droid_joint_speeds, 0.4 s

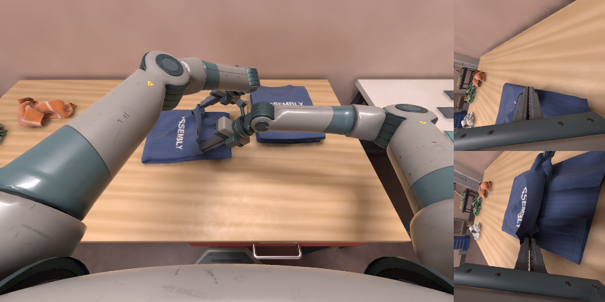R joints 69 31 -92 111 70 -38 77, 535 82 870, 9 72 -69, 11 -69 -71, 5. L joints 86 -9 -124 46 70 -93 72, 775 102 868, 28 70 -65, 29 -71 -64, 3. Torso joints 716. Base. Head 0 55. Camera 129 -2 1429, 57 0 -82, 0 -100 0

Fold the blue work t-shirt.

[-0.04, 0.05, -0.02, -0.02, 0.04, 0.08, -0.11, 0.95, -0.11, -0.10, 0.05, -0.23, -0.09, -0.02, -0.08, 1.00, 0.001, 0.000, 0.000, 0.000, 0.00, 0.00]
